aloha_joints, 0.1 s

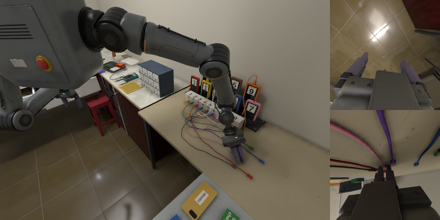R joints 17 75 -80 61 -63 -17 54, 19 -741 18, -62 -34 -70, 49 -87 0, 11. L joints -31 -2 8 129 14 -98 -22, 247 305 85, 0 0 -100, 0 -100 0, 94. Torso joints 487. Base. Camera -455 -503 672, 76 18 -62, 19 -98 -5
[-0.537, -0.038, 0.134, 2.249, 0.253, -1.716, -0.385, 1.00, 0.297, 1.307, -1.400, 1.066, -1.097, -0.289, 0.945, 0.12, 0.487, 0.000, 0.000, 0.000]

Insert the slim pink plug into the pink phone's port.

[-0.537, -0.037, 0.133, 2.249, 0.253, -1.717, -0.384, 1.00, 0.283, 1.353, -1.389, 1.124, -1.075, -0.275, 0.978, 0.00, 0.487, 0.000, 0.000, 0.000]
